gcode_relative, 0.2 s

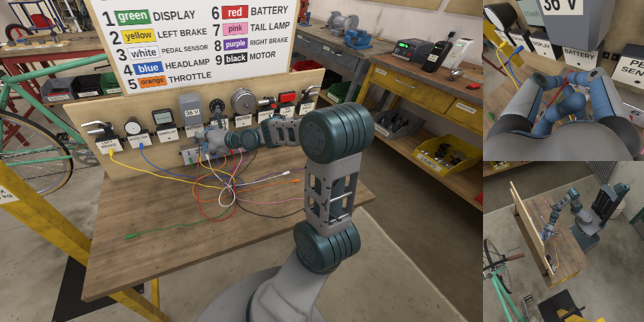R 635 -16 188, 78 47 -42, -2 -64 -76, 3, tips 0 -12 158, 22 0 157, 0 11 156, 23 0 98. Base. Head -27 43. Camera 13 125 671, 64 -33 -69, -46 -89 0

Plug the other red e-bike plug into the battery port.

G91 G1 X0.0 Y0.0 Z0.0 A0.0 B0.0 C0.0 S0.5
